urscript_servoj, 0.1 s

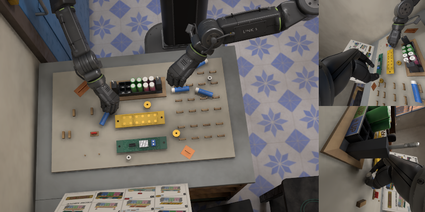R joints 3 51 -26 93 57 -27 -60, 503 -328 23, 49 -27 -83, 48 88 0, 7, tips 13 24 104, 13 52 105, 5 36 61, -8 34 55, -18 33 49. L joints 71 25 -90 108 39 -48 37, 482 -79 201, 19 -11 -98, -52 83 -20, 11, tips 13 -23 105, 13 -56 106, 5 -37 62, -8 -34 55, -18 -33 50. Torso joints 871. Base. Camera 960 -101 1364, -32 -3 -95, 7 100 -6
servoj([0.0589, 0.8873, -0.4506, 1.6252, 1.0012, -0.4797, -1.0487]) # right
rq_move(231) # right
set_thumb([0.013, 0.024, 0.104]) # right
set_index([0.013, 0.052, 0.105]) # right
set_middle([0.005, 0.036, 0.061]) # right
set_ring([-0.008, 0.034, 0.055]) # right
set_little([-0.018, 0.033, 0.049]) # right
servoj([1.2402, 0.4393, -1.5684, 1.8861, 0.6865, -0.8412, 0.6422]) # left
rq_move(220) # left
set_thumb([0.013, -0.023, 0.105]) # left
set_index([0.013, -0.056, 0.106]) # left
set_middle([0.005, -0.037, 0.062]) # left
set_ring([-0.008, -0.034, 0.055]) # left
set_little([-0.018, -0.033, 0.050]) # left
set_torso([0.871])
set_base([0.000, 0.000, 0.0000])

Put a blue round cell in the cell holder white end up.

servoj([0.0533, 0.8996, -0.4379, 1.6513, 0.9913, -0.4952, -1.0262]) # right
rq_move(242) # right
set_thumb([0.013, 0.027, 0.104]) # right
set_index([0.013, 0.050, 0.104]) # right
set_middle([0.005, 0.036, 0.060]) # right
set_ring([-0.008, 0.034, 0.054]) # right
set_little([-0.018, 0.033, 0.048]) # right
servoj([1.2401, 0.4397, -1.5684, 1.8869, 0.6861, -0.8415, 0.6425]) # left
set_thumb([0.012, -0.023, 0.105]) # left
set_ring([-0.008, -0.034, 0.056]) # left
set_base([0.000, 0.000, -0.0002])
